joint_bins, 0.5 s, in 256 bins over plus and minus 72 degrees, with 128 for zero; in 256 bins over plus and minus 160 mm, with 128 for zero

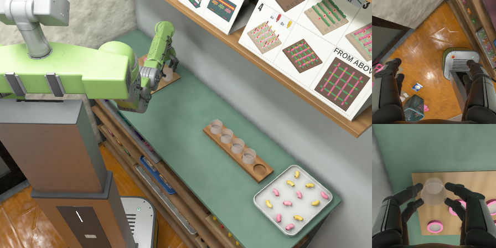R joints 10 27 35 39 136 125 -5, 620 -294 63, 0 0 -100, -65 76 0, 43, tips 19 -29 146, 18 30 146, -18 30 146, -18 -30 146. L joints 36 -38 63 90 64 -152 117, 317 369 66, 0 0 -100, 0 -100 0, 126, tips 18 74 147, 18 -74 147, -18 -74 147, -18 74 147. Torso joints 729. Base. Camera -760 -451 1333, 63 3 -78, 3 -100 -1

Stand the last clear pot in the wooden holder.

128 128 126 128 129 126 129 46 128 133 126 128 120 125 128 120 125 128 137 124 128 128 128 128 128 128 128 255 128 128 128 128 128 128 128 128 128 128 128 128 128 128 128 128
